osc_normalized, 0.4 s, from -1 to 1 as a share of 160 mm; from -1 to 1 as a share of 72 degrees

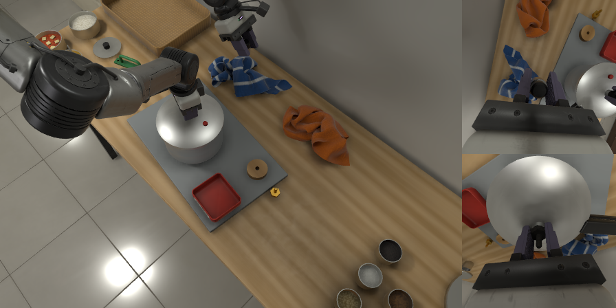R 301 71 166, 0 0 -100, -94 35 0, 23. L 300 300 227, 54 6 -84, 10 -100 0, 27. Base. Camera 791 -236 959, -35 32 -88, 71 71 -2

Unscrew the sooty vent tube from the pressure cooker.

[-0.002, 0.002, 0.001, 0.000, 0.000, 0.215, 0.21, 0.000, 0.000, 0.000, 0.000, 0.000, 0.000, 1.00, 0.000, 0.000, 0.000]
